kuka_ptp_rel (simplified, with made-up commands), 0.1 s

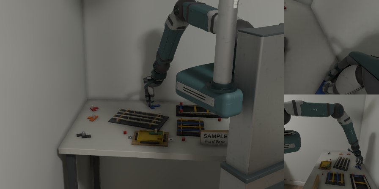R joints 8 77 74 1 0, 687 -76 24, -14 2 -99, 98 -14 -14, 6, tips 15 36 125, 21 57 127, 4 56 126. Torso joints 810. Camera -823 924 768, 79 -50 -36, -53 -85 0

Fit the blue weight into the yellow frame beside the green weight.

GRIP(0.0)
SET_thumb({thumb_x 0.9, thumb_y 5.4, thumb_z -0.7})
SET_index({index_x 0.1, index_y -3.0, index_z -0.5})
SET_middle({middle_x -0.1, middle_y 4.1, middle_z 0.3})
